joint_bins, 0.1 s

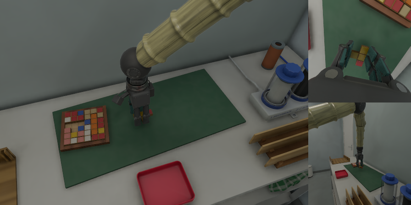R joints 122 20 27 96 -51 -43 -26, 782 -172 79, -1 0 -100, 92 -38 -1, 43. Torso joints 662. Camera 387 120 735, 47 -43 -77, -66 -75 1

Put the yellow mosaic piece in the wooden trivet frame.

123 122 132 118 133 123 129 92 128
